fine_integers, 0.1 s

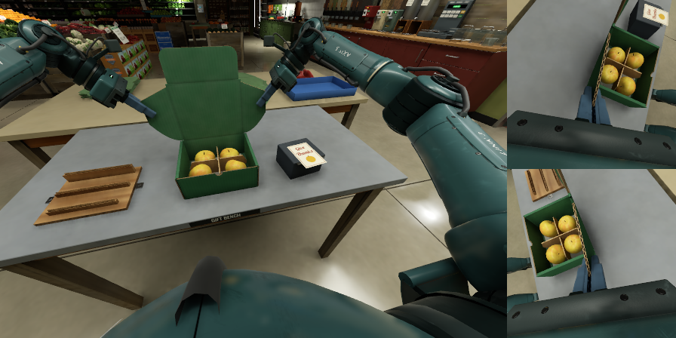R 631 -160 202, 11 61 -78, 98 -19 0, 2. L 627 167 202, 13 -61 -78, -98 -21 1, 2. Base. Head -13 43. Camera 110 -18 416, 71 -16 -69, -22 -98 0
63077,-15980,20217,-20248,-16687,-7012,232,62724,16740,20240,20473,-16470,7076,231,0,0,0,-2231,7548

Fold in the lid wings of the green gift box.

62364,-15758,20217,-21338,-15694,-7471,91,61943,16449,20143,21560,-15533,7515,17,7,3,1,-2232,7543
